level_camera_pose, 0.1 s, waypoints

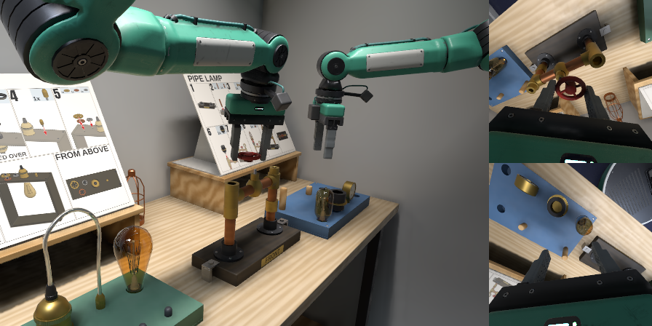R 212 216 936, -1 100 1, 12 1 -99, 73. L 19 191 754, -7 98 18, -96 -2 -27, 50. Base. Camera 427, 1 27 96, 100 -5 0
R553554484499600501512501401073 L505548439493598518404498473050 B500500500

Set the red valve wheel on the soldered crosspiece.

R569560498499600501480501402073 L509550443493598519404498473040
